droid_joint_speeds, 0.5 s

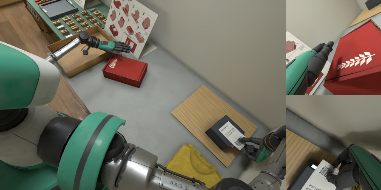R joints 70 101 -76 64 100 -79 90, 305 -715 89, 36 47 -81, -48 -65 -59, 0, tips 15 34 125, 17 54 124, 7 44 72, -10 41 64, -21 39 58. L joints 60 20 -42 58 98 -58 -67, 638 27 54, 13 -42 -90, -27 86 -44, 30, tips 55 -104 75, 26 -143 97, 5 -153 102, -18 -145 97, -40 -123 85. Torso joints 228. Base. Camera 14 -312 734, 51 12 -85, 30 -95 4

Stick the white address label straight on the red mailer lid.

[0.00, 0.00, 0.00, 0.00, 0.00, 0.00, 0.00, 1.00, -0.002, -0.003, 0.002, 0.000, 0.002, 0.000, 0.000, 0.000, -0.009, 0.000, 0.000, -0.008, 0.001, 0.000, -0.004, 0.00, 0.00, 0.00, 0.00, 0.00, 0.00, 0.00, 0.69, 0.000, 0.000, 0.000, 0.000, 0.000, 0.000, 0.000, 0.000, 0.000, 0.000, 0.000, 0.000, 0.000, 0.000, 0.000, 0.000, 0.000, 0.000, 0.000]
